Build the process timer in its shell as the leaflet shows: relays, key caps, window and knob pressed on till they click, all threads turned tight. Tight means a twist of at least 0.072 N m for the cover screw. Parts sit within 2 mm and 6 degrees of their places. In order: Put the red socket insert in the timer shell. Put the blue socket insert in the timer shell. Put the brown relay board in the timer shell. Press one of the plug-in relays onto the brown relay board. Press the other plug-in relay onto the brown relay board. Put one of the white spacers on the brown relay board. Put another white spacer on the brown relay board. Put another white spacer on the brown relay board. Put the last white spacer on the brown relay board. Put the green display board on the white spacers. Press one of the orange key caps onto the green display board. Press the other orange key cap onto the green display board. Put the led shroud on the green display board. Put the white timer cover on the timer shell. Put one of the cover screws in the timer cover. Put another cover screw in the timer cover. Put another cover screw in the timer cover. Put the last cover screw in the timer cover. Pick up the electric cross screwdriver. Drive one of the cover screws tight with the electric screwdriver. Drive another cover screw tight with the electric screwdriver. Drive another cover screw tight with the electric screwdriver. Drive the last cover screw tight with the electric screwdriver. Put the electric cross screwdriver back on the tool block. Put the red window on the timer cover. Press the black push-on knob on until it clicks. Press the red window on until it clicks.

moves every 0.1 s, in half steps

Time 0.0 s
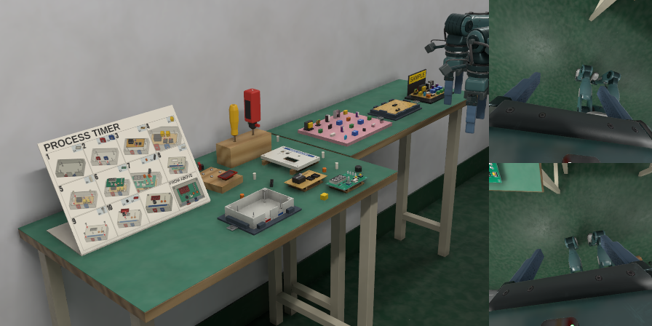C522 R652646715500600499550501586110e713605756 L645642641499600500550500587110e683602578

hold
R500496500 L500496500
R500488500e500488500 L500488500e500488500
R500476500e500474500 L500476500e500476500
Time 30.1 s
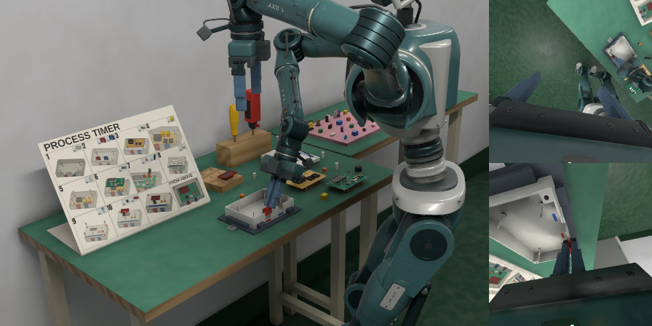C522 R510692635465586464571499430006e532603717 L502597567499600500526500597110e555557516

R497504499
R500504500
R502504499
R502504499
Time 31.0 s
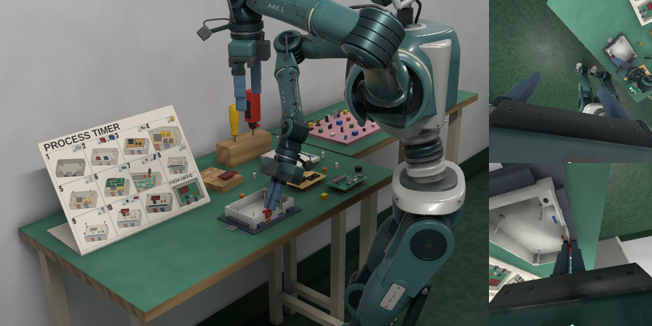C522 R511694635465586464571500430006e532604716 L502597567499600500526500597110e555557516

R500506500
R500508500
R502510499
R502510499
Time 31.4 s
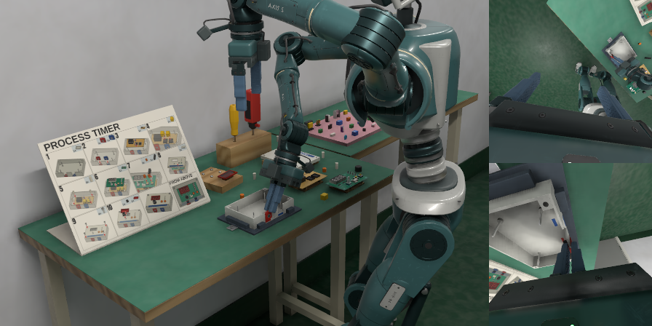C522 R511696635465586464571499430006e532605716 L502597567499600500526500597110e555557516

R502508499
R502510499
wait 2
R500500500500500500500
hold
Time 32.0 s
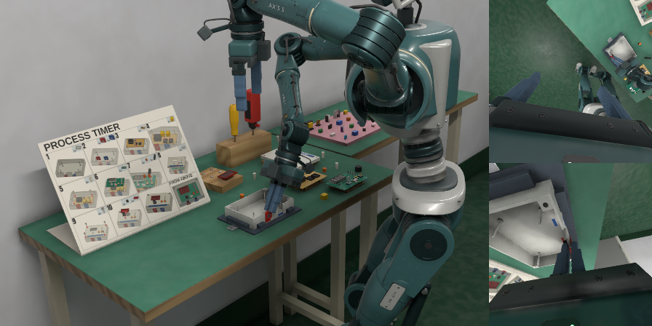C522 R511696635465586463571499430006e532606717 L502597567499600500526500597110e555557516

hold
hold
R499502498500500500513
hold
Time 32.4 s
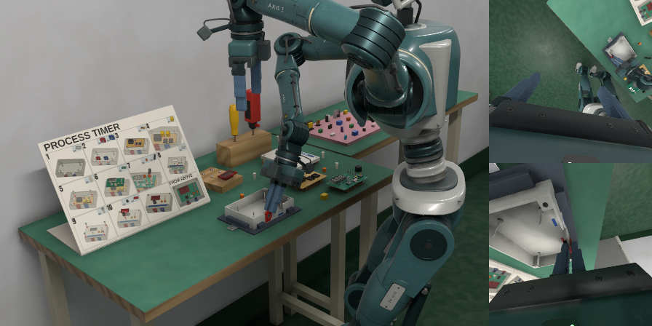C522 R511696635465586463571499430011e532606716 L502597567499600500526500597110e555557516

R498500501
hold
hold
R502500499501500497500
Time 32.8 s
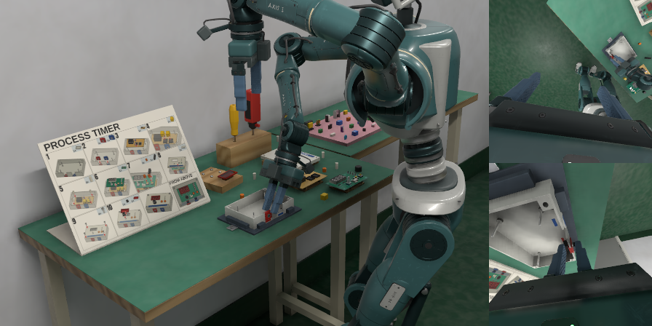C522 R510696635465586463571499430019e532606717 L502597567499600500526500597110e555557516

R502496499
R500486500
R500472504
R501460518
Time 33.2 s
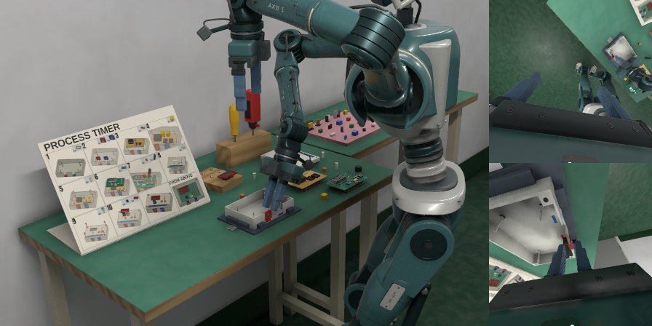C522 R511693635466587464571499430019e532603717 L502597567499600500526500597110e555557516

R504454533500512500500
R504460549500540500500
R503468559502564499500
R504472565502574499500
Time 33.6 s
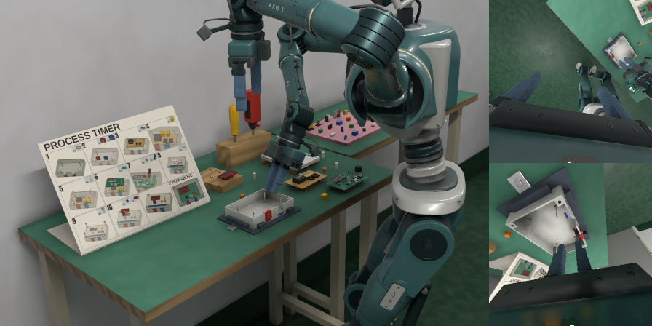C522 R512684645458587474550499413019e535600724 L502597567499600500526500597110e555557516

R505474570501578502500
R507476573501578502500
R510476574503578501500
R511476573502580499500
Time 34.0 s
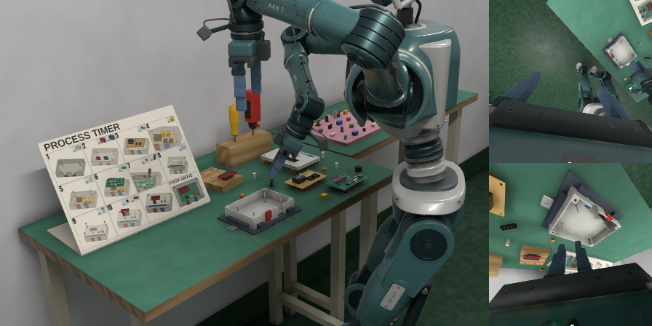C522 R513678660450587502494499400019e537603729 L502597567499600500526500597110e555557516

R513474572502580499500
R513474572503578501500
R515476571503578501500
R516476570502578499500
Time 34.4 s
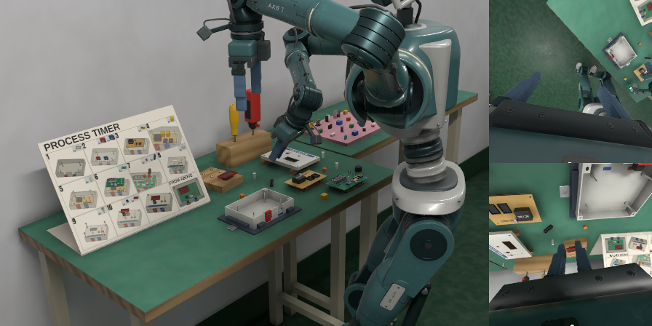C522 R517672676460586530440499420019e539604731 L502597567499600500526500597110e555557516

R516474570502578499500e509484515
R518476569502578499500e505452511
R518474569503578501500e508436509
R520474567503578501500e516444518
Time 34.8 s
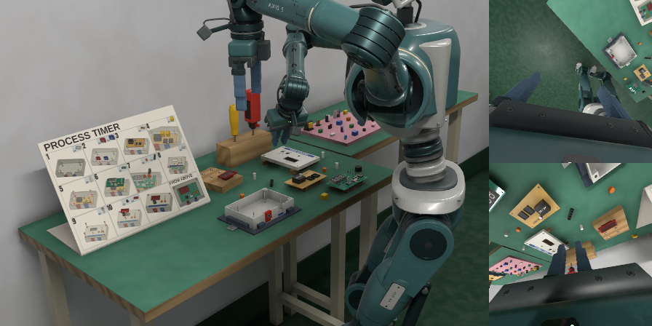C522 R521667691483586548406500467019e541596735 L502597567499600500526500597110e555557516

R521474565502578499500e521450520
R521474562502578499500e528462530
R520474560502578499500e534484538
R519474559502578499500e537494538
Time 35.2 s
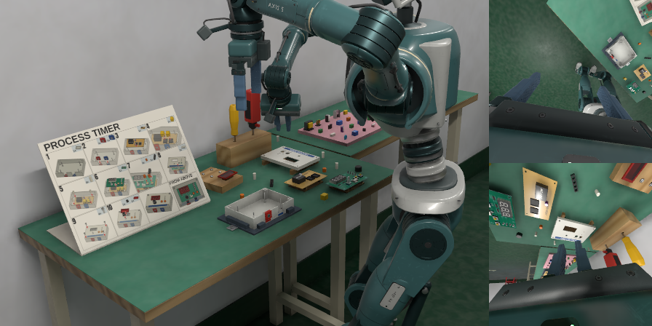C522 R525661705513586549403500525019e548589741 L502597567499600500526500597110e555557516

R519474559502578499500e543474537
R518474557501576502500e543474532
R519474554501576502500e548486536
R519474554502578499500
